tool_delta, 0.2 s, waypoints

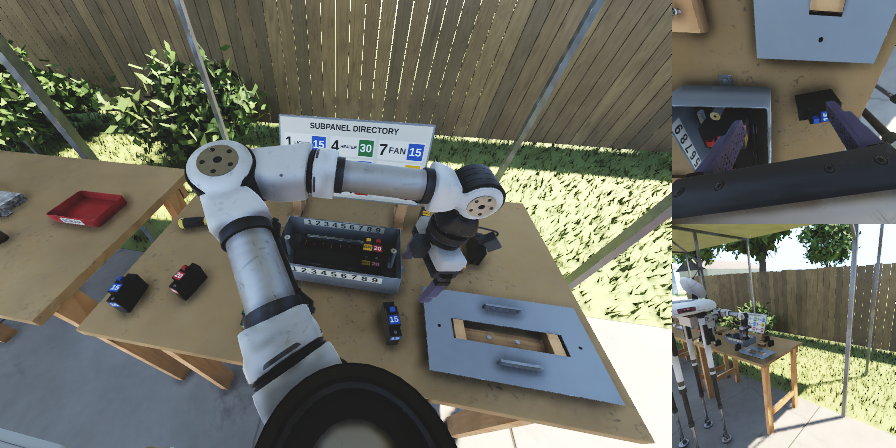R 172 450 287, -15 99 -1, 11 0 -99, 96. Base. Head 10 46. Camera 584, 0 72 70, 100 0 0

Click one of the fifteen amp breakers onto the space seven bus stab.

R504557517500496504500 B500500500 E497499
